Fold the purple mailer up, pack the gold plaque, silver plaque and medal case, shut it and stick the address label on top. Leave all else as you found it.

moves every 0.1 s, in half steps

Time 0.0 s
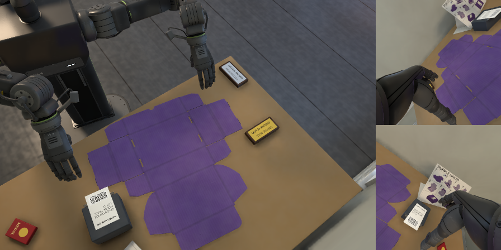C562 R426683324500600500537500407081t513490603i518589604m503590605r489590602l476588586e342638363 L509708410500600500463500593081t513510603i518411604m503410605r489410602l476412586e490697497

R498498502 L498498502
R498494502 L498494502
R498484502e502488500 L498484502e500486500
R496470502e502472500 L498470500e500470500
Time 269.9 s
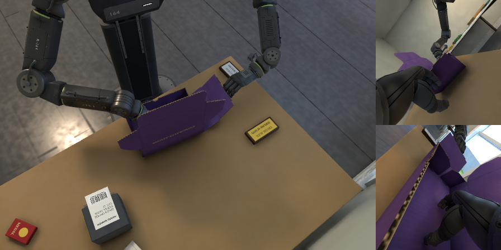C562 R473755381505598479599498512069t511498604i515578606m503580605r489581602l477581590e376704399 L541742416460584463577553536034t513484604i517438605m504437606r489437603l477435591e566686503

L453476479495500510500
L455474479495500510500
L455474479495500510500m500500499
L455472479
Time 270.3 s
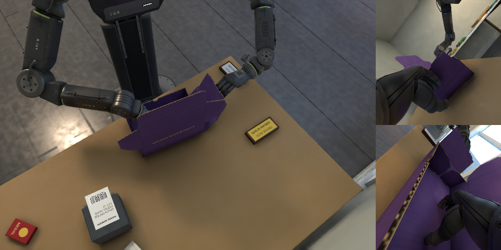C562 R473755381505598479599498512069t511498604i515578606m503580605r489581602l477581590e376704399 L533738412455580461574558534034t513484604i517438605m504438605r489437603l477435591e566688502

L453472479498500506500e500500492
L451472479498500506500m499500500e501500488
L440474472e499506482
L426478465e496514474
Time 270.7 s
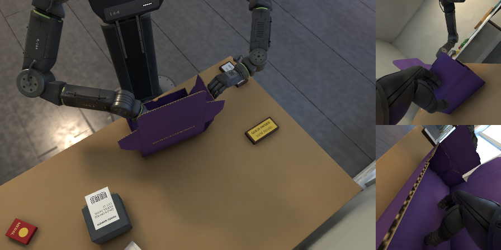C562 R473755381505598479599498512069t510498604i515578606m503580605r489581602l477581590e376704399 L523733407452578460572561533033t513484604i517438605m503439604r489437603l477435591e566688500

L420492463m500499501e492522467
L422506465
L432520470
L443528474
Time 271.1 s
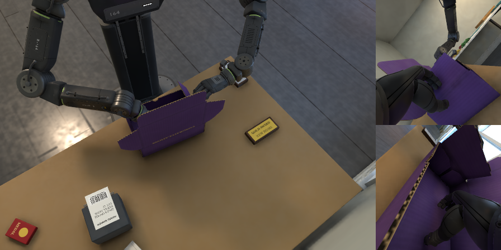C562 R473755381505598479599498512069t511498604i515578606m503580605r489581602l477581590e376705399 L510734402452578460572561533033t513484604i517440605m503438605r489437603l477435591e564693494

L465528484
L485526491i501496501
L502520500
L514512503i501495502
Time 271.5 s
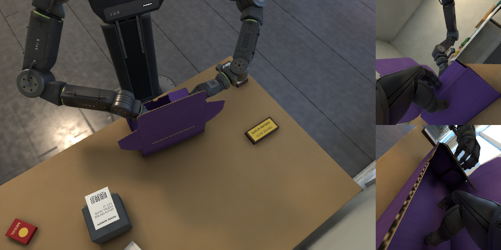C562 R473755381505598479599498512069t510498604i515578606m503580605r489581602l477581590e376705399 L508737400452578459571562533034t513484604i518437605m503438605r489437603l477435592e562696492

L522506505
L524504507
L520508505i500503499
L514514503i500506499
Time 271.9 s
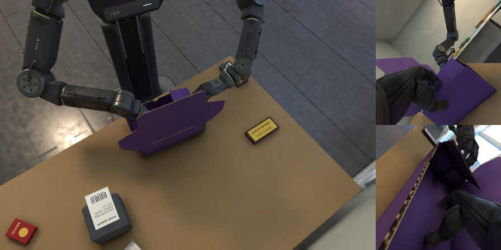C562 R472755381505598479599498512069t510498604i515578605m503580605r489581602l477581590e376705399 L511737401452577459571562533038t513484604i518431606m503436606r489437603l477435591e562696493

L504518500502500496500i499507499
L496518498502500494500i499508499m501502499
L492520496502500492500i499509499m501504499
L490520493502500492500i500510499m501505499
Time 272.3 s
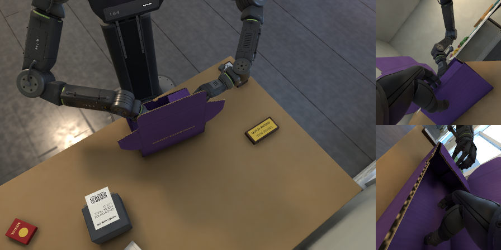C562 R472755381505598479599498512069t510498604i515578605m503580605r489581602l477581590e376705399 L510739401453579460573560533037t513484604i518434606m503435605r489437603l477435591e562696493

L488520493504500494500i500509499m501505500
L488520495504500494500i500509499m501505500
L488522495505500490500i500508499
L488522493507500488500
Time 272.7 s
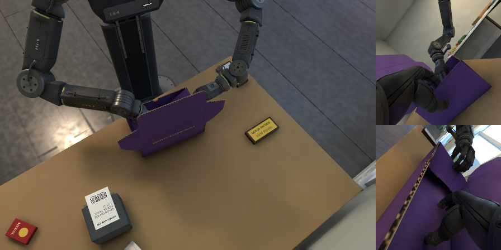C562 R472755381505598479599498512069t510498604i515578605m503580605r489581602l477581590e376705399 L508742400457581461575557534033t513484604i518439605m504439605r489437603l477435591e561697491

L492516496505500490500e505490484
hold
L502508500502500496500i500505499
hold
